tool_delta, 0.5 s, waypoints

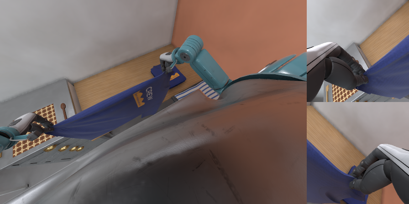R 63 442 405, 0 100 0, -53 0 85, 0, tips 11 32 125, 21 45 124, 4 49 126. L -446 443 92, 0 100 0, 53 0 -85, 0, tips 18 -35 125, 21 -51 126, 5 -50 125. Base. Head -32 65. Camera 1751, 0 90 43, 100 0 0

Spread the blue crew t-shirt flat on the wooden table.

R500501500500500500499t509540480i497477487m501486492 L500499500500500499500t503461480i498526486m499511493 B498503491
